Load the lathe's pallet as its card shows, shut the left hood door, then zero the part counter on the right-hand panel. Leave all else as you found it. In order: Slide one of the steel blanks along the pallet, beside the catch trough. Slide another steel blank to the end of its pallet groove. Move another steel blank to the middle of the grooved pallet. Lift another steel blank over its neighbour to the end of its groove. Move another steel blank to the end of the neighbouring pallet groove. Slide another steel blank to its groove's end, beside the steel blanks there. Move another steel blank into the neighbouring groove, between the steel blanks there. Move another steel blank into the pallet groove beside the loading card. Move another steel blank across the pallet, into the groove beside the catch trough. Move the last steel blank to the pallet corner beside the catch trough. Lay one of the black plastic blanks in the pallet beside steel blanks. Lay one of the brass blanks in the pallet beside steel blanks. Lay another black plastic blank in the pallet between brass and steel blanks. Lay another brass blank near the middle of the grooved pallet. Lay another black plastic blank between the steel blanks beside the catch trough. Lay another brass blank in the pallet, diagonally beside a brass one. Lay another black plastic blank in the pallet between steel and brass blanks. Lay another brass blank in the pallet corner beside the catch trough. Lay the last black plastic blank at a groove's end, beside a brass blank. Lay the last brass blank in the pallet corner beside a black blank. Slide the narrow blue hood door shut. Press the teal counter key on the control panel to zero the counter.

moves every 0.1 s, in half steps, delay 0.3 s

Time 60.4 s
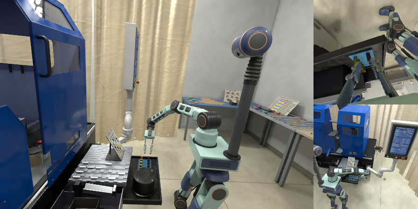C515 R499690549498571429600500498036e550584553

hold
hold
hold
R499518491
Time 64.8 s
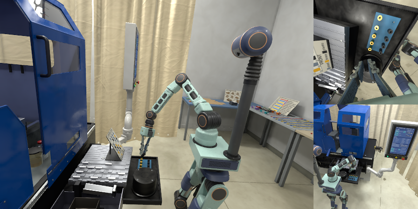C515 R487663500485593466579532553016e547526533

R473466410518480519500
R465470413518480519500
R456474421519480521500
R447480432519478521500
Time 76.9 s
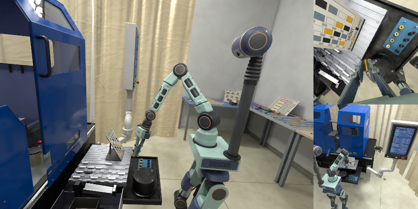C515 R475652480471594485561531573016e536509499

R401502478517482515500
R396508486516484513500
R395508487516484513500
R396508488517484515500
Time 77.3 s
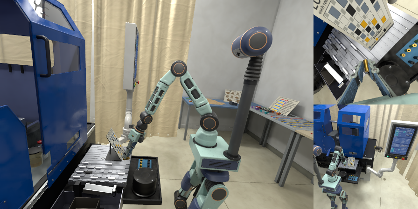C515 R457650469461592493543525587016e527510478

R400508491516484516500
R413508493518482517500
R430508497520480518500
R447506497521478520500
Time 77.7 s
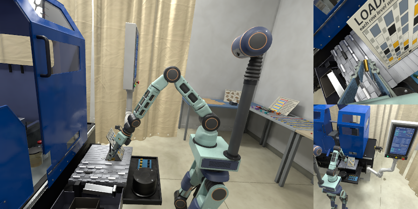C515 R434652466453588499530517594016e517519468

R461506502522478519500e492536402
R467504505523478520500e497542396
R471506503522480519500e498548407
R477516506521482517500e494556420
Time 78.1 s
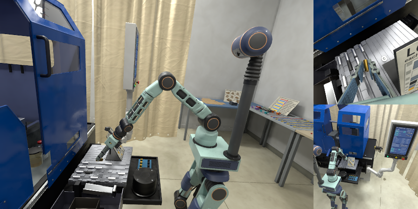C515 R420653465441581503513506599016e513527453

R482526505517484515500e491560436
R491530504510492508500e490550461
R498526504e492532481
R501514502e496516493
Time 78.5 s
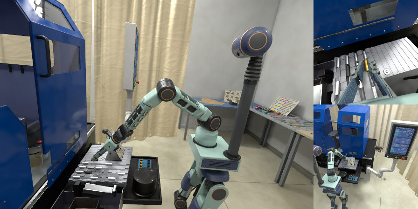C515 R414655465431572504497491600016e512538436

R501506502e499504498
Re500500500
hold
R501502502501500502500
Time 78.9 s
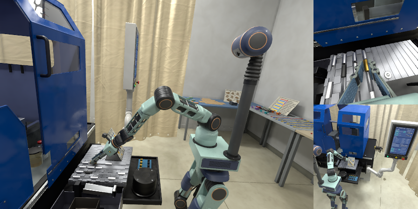C515 R413660466429570505495488599016e511542434

R501506502
R500510500
R499510498
R499506498500500500513
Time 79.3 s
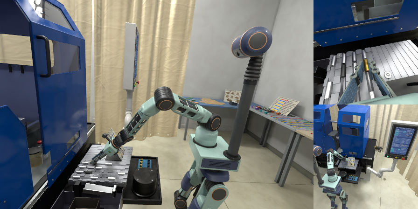C515 R413660466429570505495488599016e511543433

hold
hold
hold
R500500500
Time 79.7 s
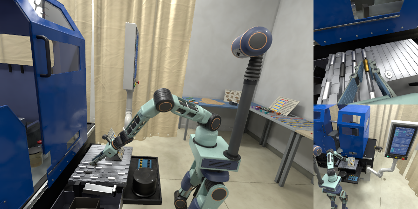C515 R413662466429570505495488599027e510545432

R502490499
R503478501499502498500
R512470499493510493500
R521470498485516486500
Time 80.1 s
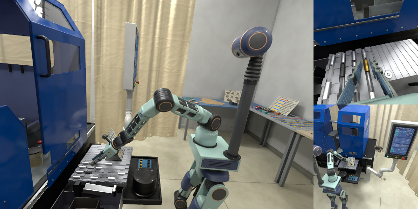C515 R413661466429570505495488599030e510544433

R526476499479520480500
R531484499477522480506
R536488500477522480500
R543490500477522480500
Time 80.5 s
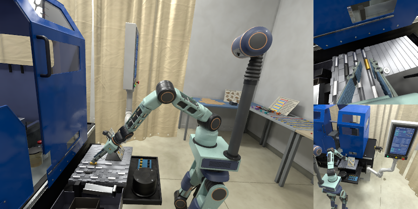C515 R417655465436577506505497600030e512532443

R561490505479520480500
R582494507480518482500
R598496509482518483500
R604500512483516485500
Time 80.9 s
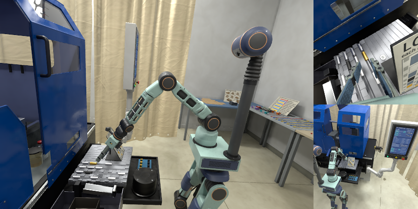C515 R427653466448586502523511597036e515522462

R607500512484514484500
R608502514484516484500
R607504519482518483500
R604508529480518482500
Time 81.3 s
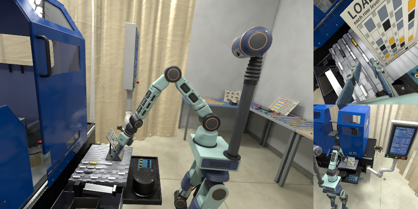C515 R449652468458591497537520591036e523513473

R590514543479520480500
R576520555478522479500
R561526565477522477500
R548528574477522480500
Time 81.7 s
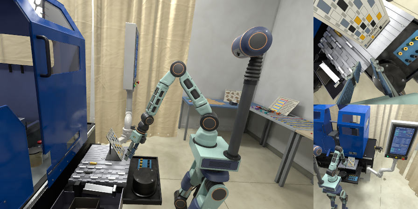C515 R471653475468594490552527581036e532509490

R537532579475522481500
R532534580475522481500
R532534582477522480500e546566600
R532534582477524480500e543564582
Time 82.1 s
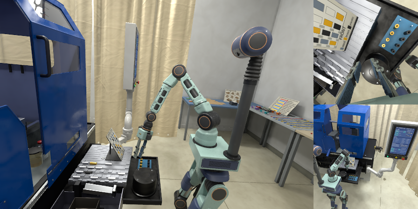C515 R483659490480595478569530566036e541518520

R530534581478524481500e541566571
R532534582479522480500e537568562
R533534581479522480500e533568552
R533534581478524479500e529570546
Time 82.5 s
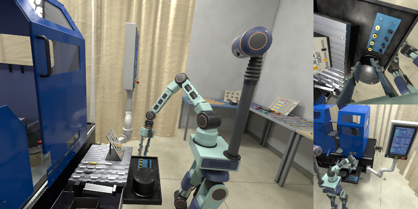C515 R490667508489592463584528547036e551533540

R530536576479524480500
R525538570479522480500
R523544559479522480500
R517546546479522480500
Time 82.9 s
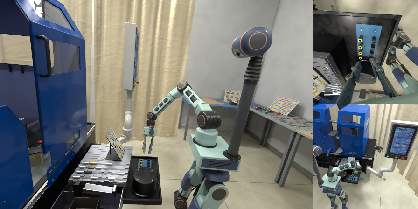C515 R497674526496586449594521527036e558548551

R512550535479522480500
R506550527480522482500
R504542517485518486500
R501528509491512490500
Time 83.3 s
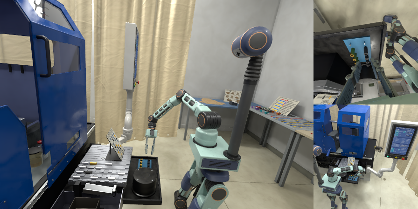C515 R501684537499577436599508508036e557567555

R501514504
hold
hold
R499518491500500500500
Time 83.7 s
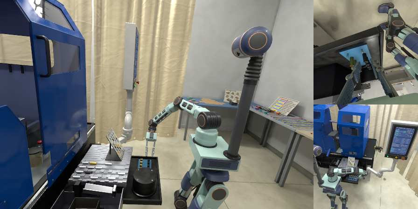C515 R502691539498571429600500498036e555578555

R499536484
R498542482
R497534485500500500491e499530498
R499522488
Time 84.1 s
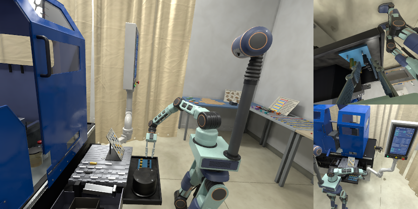C515 R502695537498571429600500498036e554581555

R499510496
hold
hold
R501500502500500500473
